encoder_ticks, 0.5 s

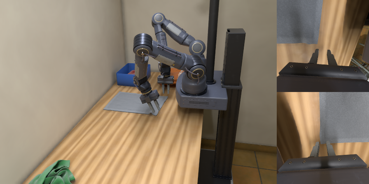R joints -3 56 18 136 -96 34 25, 265 -91 50, -2 0 -100, 100 -4 -2, 24. L joints 22 51 21 120 -51 51 -45, 284 196 57, -41 1 -91, -91 3 41, 29. Torso joints 576. Base. Camera 14 1540 809, 25 -88 -41, -97 -25 -5
2017,2682,2257,3594,961,2439,2333,24,2293,2633,2284,3412,1466,2623,1534,29,576,0,0,2048

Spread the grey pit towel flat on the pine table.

2017,2624,2284,3601,1064,2443,2249,24,2286,2561,2299,3457,1453,2591,1555,29,576,0,0,2048
